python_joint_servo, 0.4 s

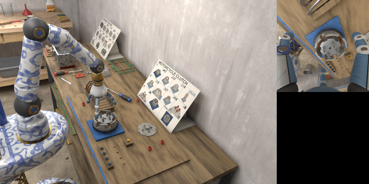R joints -14 11 -16 127 0 42 67, 407 -16 137, 1 -5 -100, 38 -92 6, 142, tips 0 -88 143, 76 44 143, -77 44 143. Torso joints 534. Base. Camera -36 -923 919, 51 66 -56, 82 -57 7
arm.servo_j([-0.244, 0.185, -0.273, 2.210, -0.007, 0.739, 1.163])
arm.gripper.move(0.142)
arm.move_thumb(0.000, -0.088, 0.143)
arm.move_index(0.076, 0.044, 0.143)
arm.move_middle(-0.077, 0.044, 0.143)
torso.move(0.534)
base.move(0.000, 0.000, 0.000)

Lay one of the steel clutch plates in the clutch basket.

arm.servo_j([-0.087, 0.275, -0.249, 2.053, 0.310, 0.944, 0.953])
arm.move_index(0.077, 0.044, 0.143)
